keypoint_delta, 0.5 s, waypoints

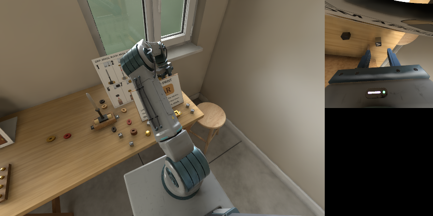R 45 598 671, 33 91 -26, 63 0 78, 46. Camera 667, 0 79 61, 100 0 0

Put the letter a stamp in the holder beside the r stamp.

R504528497507501508494501491
